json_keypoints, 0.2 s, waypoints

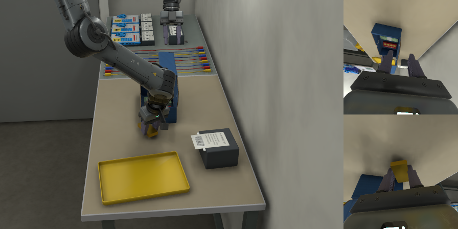R 312 -205 29, -16 32 -93, -89 -45 0, 37. L 436 150 210, -3 -54 -84, 100 -4 -1, 42. Base. Camera 254 -1438 913, 9 83 -56, 99 -11 0
{"right": {"points": [331.4, -244.0, 140.6, 337.4, -192.3, 28.7, 286.1, -217.9, 28.8]}, "left": {"points": [439.1, 215.6, 310.3, 466.5, 149.1, 209.4, 404.7, 151.4, 210.0]}, "base": [0.0, 0.0, 0.000]}

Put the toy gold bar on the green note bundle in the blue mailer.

{"right": {"points": [326.0, -250.1, 167.7, 335.4, -199.8, 55.8, 284.6, -219.8, 55.9]}, "left": {"points": [437.9, 215.6, 309.9, 466.4, 148.9, 209.4, 404.7, 150.4, 209.9]}, "base": [0.1, 0.0, 0.000]}
